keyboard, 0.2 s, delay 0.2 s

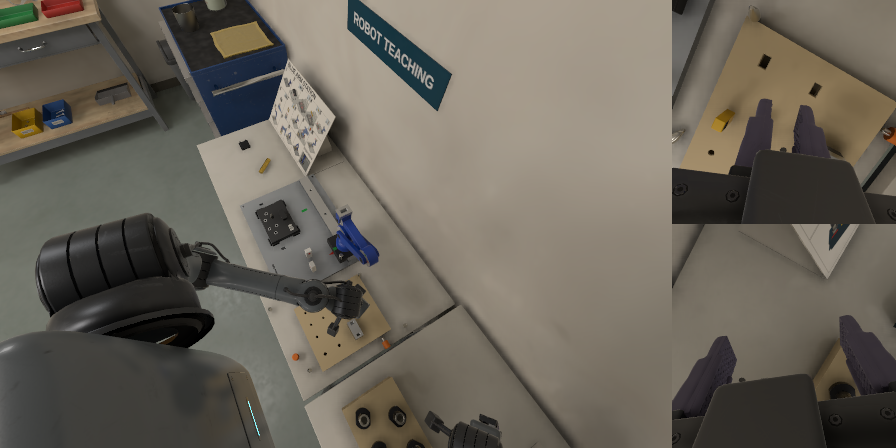R 316 720 -152, 47 86 -18, -36 0 -93, 94. L 58 845 197, 16 96 25, 73 5 -68, 22. Base. Head 61 61. Camera 1693, 0 88 48, 100 0 0

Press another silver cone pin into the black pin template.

L> d40 f5 s23 k1 e4
